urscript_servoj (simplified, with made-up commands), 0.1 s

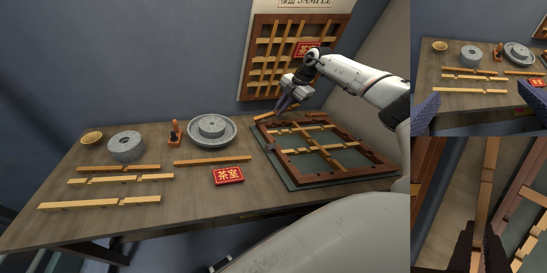R joints 91 71 -83 58 -91 84 77, 517 -614 883, 23 -1 -97, -97 -1 -23, 16. L joints -15 66 88 129 -52 101 27, 273 334 1132, 64 -54 -55, -39 -84 37, 128. Torso joints 272. Base. Head -26 42. Camera 145 -36 1247, 67 -32 -67, -43 -90 0
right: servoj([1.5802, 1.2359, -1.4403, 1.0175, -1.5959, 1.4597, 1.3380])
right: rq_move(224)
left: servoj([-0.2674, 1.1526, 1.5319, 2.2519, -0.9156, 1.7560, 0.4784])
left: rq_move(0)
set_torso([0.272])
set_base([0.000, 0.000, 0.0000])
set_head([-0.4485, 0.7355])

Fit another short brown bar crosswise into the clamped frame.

right: servoj([1.5968, 1.2804, -1.4209, 1.0668, -1.5648, 1.5230, 1.1842])
right: rq_move(255)
